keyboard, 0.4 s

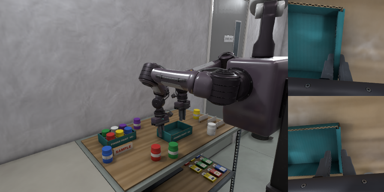R 249 455 1097, 3 100 -6, 79 2 61, 19. L 99 518 993, 8 99 -11, -80 0 -61, 8. Base. Camera 553, -1 26 97, 100 2 0

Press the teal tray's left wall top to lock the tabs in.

R> a14 r5 s82 i10 j12 x19 L> x8
